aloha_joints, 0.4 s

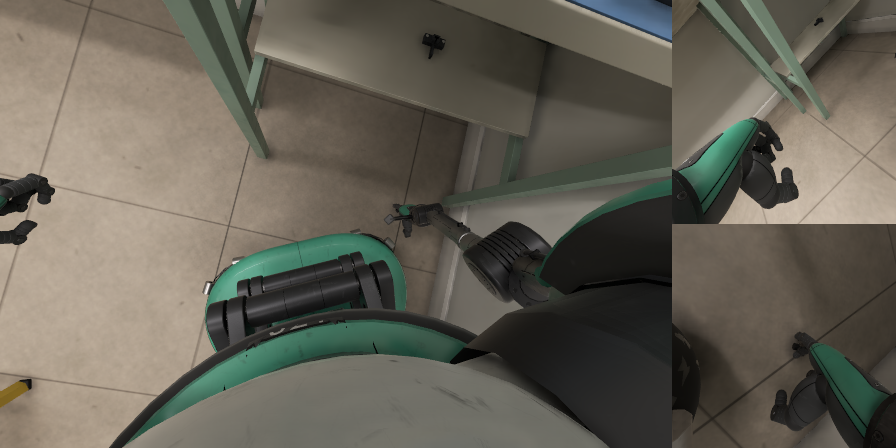R joints 24 19 -22 28 27 -22 4, 184 -372 57, -64 -4 -77, 76 -15 -63, 88, tips 18 28 107, 26 142 98, 4 120 123, -9 40 66, -21 39 60. L joints -32 44 39 126 84 -51 -50, 379 368 480, 0 0 -100, -77 64 -1, 16, tips 17 -25 106, 17 -69 108, 7 -44 74, -10 -40 66, -21 -39 59. Torso joints 5. Base. Head -15 59. Camera 262 -18 942, -1 -13 -99, -22 -97 13
[-0.553, 0.770, 0.674, 2.198, 1.460, -0.882, -0.875, 0.16, 0.017, -0.025, 0.106, 0.017, -0.069, 0.108, 0.007, -0.044, 0.074, -0.010, -0.040, 0.066, -0.021, -0.039, 0.059, 0.414, 0.338, -0.378, 0.494, 0.472, -0.384, 0.065, 0.92, 0.018, 0.028, 0.107, 0.026, 0.142, 0.098, 0.004, 0.120, 0.123, -0.009, 0.040, 0.066, -0.021, 0.039, 0.060, 0.005, 0.000, 0.000, 0.000, -0.262, 1.025]

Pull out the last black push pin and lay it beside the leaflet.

[-0.553, 0.770, 0.674, 2.198, 1.460, -0.882, -0.875, 0.16, 0.017, -0.026, 0.106, 0.017, -0.068, 0.108, 0.007, -0.044, 0.073, -0.010, -0.040, 0.066, -0.021, -0.039, 0.059, 0.421, 0.338, -0.387, 0.483, 0.478, -0.377, 0.039, 0.92, 0.017, 0.028, 0.107, 0.026, 0.143, 0.098, 0.004, 0.120, 0.123, -0.009, 0.040, 0.066, -0.021, 0.039, 0.060, 0.005, 0.000, 0.000, 0.000, -0.262, 1.025]
